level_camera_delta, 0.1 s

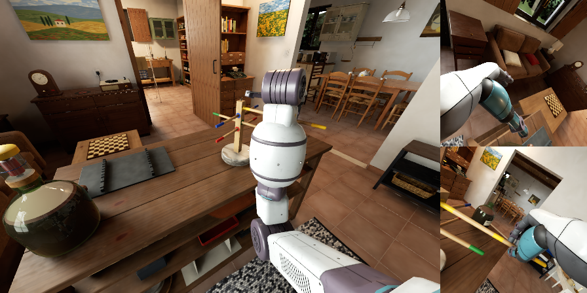R 264 235 558, 30 90 33, 56 -45 70, 7, tips 22 44 153, 34 72 154, 9 72 155. L -692 166 110, -2 51 86, 93 -31 21, 119, tips 21 14 152, 30 -130 154, 6 -130 154. Base. Camera 524, 0 55 84, 100 0 0

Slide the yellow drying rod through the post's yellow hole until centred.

R489501509500499500493t501513495i499493498m499493497 L500500500i500500500m500500500 B500500500
